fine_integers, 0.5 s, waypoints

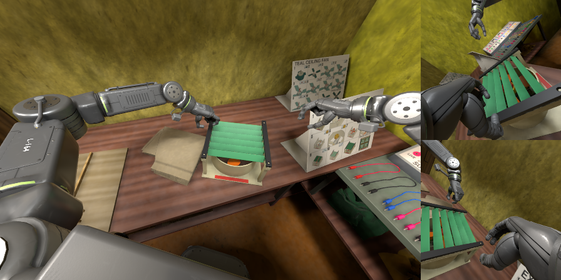R 557 -195 1090, 13 31 -94, 68 66 31, 25, tips 13 20 104, 20 58 105, 6 58 105, -9 34 55, -18 33 50. L 558 135 988, 6 -16 -99, -34 93 -17, 20, tips 13 -17 91, 14 -62 92, 5 -36 62, -9 -34 55, -18 -32 50. Base. Head 14 49. Camera 130 19 1412, 64 16 -75, 25 -97 0
55710,-19538,109047,11767,28605,5376,2535,1262,2026,10417,2005,5847,10527,570,5796,10531,-867,3402,5511,-1777,3305,5002,55762,13466,98815,-5368,30521,-2561,2012,1340,-1661,9076,1387,-6234,9166,541,-3632,6195,-861,-3420,5534,-1818,-3238,4953,0,0,0,2478,8498

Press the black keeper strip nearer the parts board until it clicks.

55698,-19518,109037,11771,28594,5358,2565,1265,2032,10422,2003,5853,10525,568,5801,10537,-875,3420,5463,-1828,3310,4939,55605,13708,99075,-8984,28699,-4544,1971,1335,-1668,9075,1389,-6201,9161,542,-3648,6154,-864,-3424,5552,-1768,-3237,4881,1,-16,0,2459,8490
